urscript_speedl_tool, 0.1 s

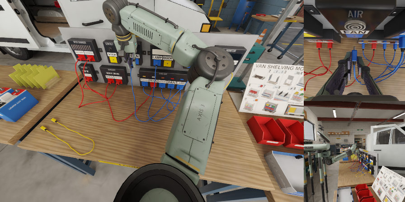R -107 291 559, 5 95 30, 99 -1 -13, 13. Base. Head 8 46. Camera 530, 0 72 70, 100 0 0

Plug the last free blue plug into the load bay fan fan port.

speedl(in_tool([0.058, -0.008, 0.019, 0.00, 0.00, 0.00]), a=5)
rq_move(254)
set_base([0.000, 0.000, 0.00])
set_head([0.00, 0.00])
